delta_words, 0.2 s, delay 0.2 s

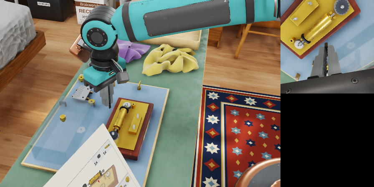R -81 542 608, 0 100 0, -66 0 -75, 5. Camera 662, 1 65 76, 100 -2 0

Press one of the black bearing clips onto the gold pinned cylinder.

R right 20 down 9 near 40 ccw 20 close 5
